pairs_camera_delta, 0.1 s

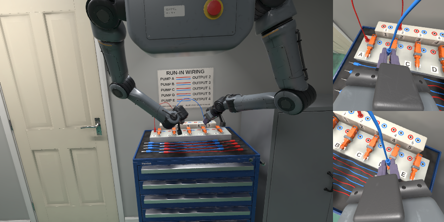R 259 68 1092, -22 51 83, 84 -34 43, 13. L 43 78 1093, -15 30 94, 99 10 13, 12. Base. Camera 463, -5 -97 -23

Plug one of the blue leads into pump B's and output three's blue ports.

R: position x=-22 y=-19 z=+36 rotation rx=+1.7 ry=-0.6 rz=+10.8 grip=-13 | L: position x=+39 y=-13 z=+34 rotation rx=-1.5 ry=-2.9 rz=-9.1 grip=-12 | base forward=+0 left=+0 turn_left=+0.0
